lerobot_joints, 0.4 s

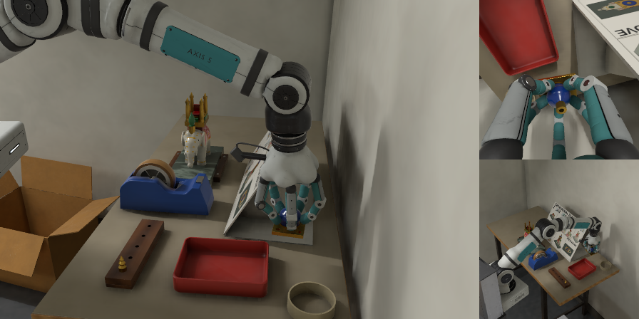R joints 11 52 60 7 64 -26, 764 -113 115, 9 10 -99, 97 20 11, 35, tips 0 -26 146, 25 -8 147, 15 21 146, -15 21 146, -25 -8 146. Torso joints 610. Camera 623 -812 547, 6 91 -41, 100 -6 1
{"j1.pos": 11.4, "j2.pos": 52.2, "j3.pos": 59.9, "j4.pos": 7.2, "j5.pos": 63.8, "j6.pos": -26.2, "grip.pos": 22, "thumb_x.pos": 0.0, "thumb_y.pos": -25.8, "thumb_z.pos": 146.4, "index_x.pos": 24.5, "index_y.pos": -8.2, "index_z.pos": 146.6, "middle_x.pos": 14.7, "middle_y.pos": 20.7, "middle_z.pos": 145.7, "ring_x.pos": -15.4, "ring_y.pos": 20.7, "ring_z.pos": 146.3, "little_x.pos": -24.6, "little_y.pos": -7.9, "little_z.pos": 146.0, "t1.pos": 610.1}

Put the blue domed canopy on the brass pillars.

{"j1.pos": 11.1, "j2.pos": 34.8, "j3.pos": 78.6, "j4.pos": 6.7, "j5.pos": 62.5, "j6.pos": -22.2, "grip.pos": 13, "thumb_x.pos": 0.0, "thumb_y.pos": -12.6, "thumb_z.pos": 140.0, "index_x.pos": 5.2, "index_y.pos": -2.2, "index_z.pos": 136.2, "middle_x.pos": 4.4, "middle_y.pos": 6.4, "middle_z.pos": 136.8, "ring_x.pos": -3.8, "ring_y.pos": 4.6, "ring_z.pos": 136.1, "little_x.pos": -7.5, "little_y.pos": -2.1, "little_z.pos": 136.8, "t1.pos": 610.1}
